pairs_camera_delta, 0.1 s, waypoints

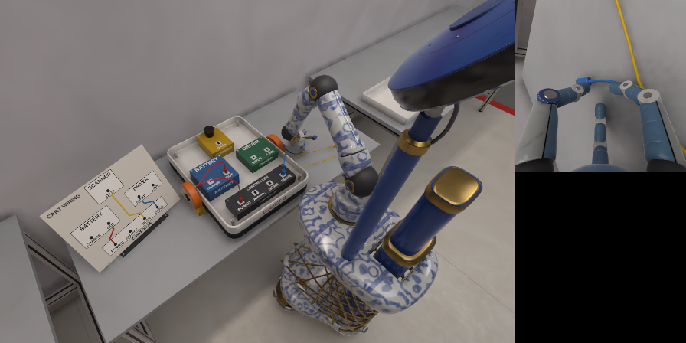R 231 -153 1510, 35 9 93, -49 86 10, 34, tips 0 -26 147, 21 12 146, -21 13 147. Base. Camera 1824, 1 -64 -76

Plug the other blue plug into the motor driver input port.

position x=+0 y=-4 z=-4 grip=+4 thumb thumb_x=+0 thumb_y=-1 thumb_z=+0 index index_x=+2 index_y=+1 index_z=+0 middle middle_x=-2 middle_y=+1 middle_z=+0 | base forward=+0 left=+1 turn_left=+0.0
